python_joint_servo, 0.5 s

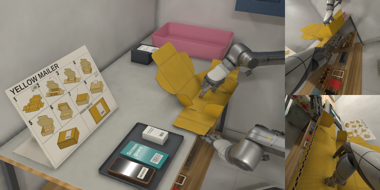R joints 4 21 -40 104 16 -50 -28, 511 -105 797, 32 -13 -94, 42 91 2, 47, tips 12 8 133, 15 95 135, 7 47 79, -11 44 70. L joints -21 32 -26 106 54 -28 -44, 345 234 719, 16 -18 -97, -68 69 -24, 40, tips 30 -105 101, 29 -155 104, 5 -166 110, -19 -156 106. Torso joints 882. Base. Camera 210 1111 1512, 40 -75 -52, -88 -48 2
right.servo_j([0.068, 0.369, -0.706, 1.807, 0.284, -0.870, -0.481])
right.gripper.move(0.047)
right.move_thumb(0.012, 0.008, 0.133)
right.move_index(0.015, 0.095, 0.135)
right.move_middle(0.007, 0.047, 0.079)
right.move_ring(-0.011, 0.044, 0.070)
left.servo_j([-0.365, 0.561, -0.460, 1.850, 0.945, -0.489, -0.773])
left.gripper.move(0.040)
left.move_thumb(0.030, -0.105, 0.101)
left.move_index(0.029, -0.155, 0.104)
left.move_middle(0.005, -0.166, 0.110)
left.move_ring(-0.019, -0.156, 0.106)
torso.move(0.882)
base.move(0.000, 0.000, 0.000)

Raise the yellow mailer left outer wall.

right.servo_j([0.069, 0.367, -0.706, 1.791, 0.285, -0.872, -0.481])
right.move_thumb(0.011, 0.008, 0.134)
right.move_index(0.016, 0.095, 0.136)
right.move_middle(0.007, 0.047, 0.078)
left.servo_j([-0.367, 0.474, -0.399, 2.057, 0.705, -0.727, -0.554])
left.move_thumb(0.031, -0.105, 0.101)
left.move_ring(-0.019, -0.156, 0.105)
torso.move(0.880)
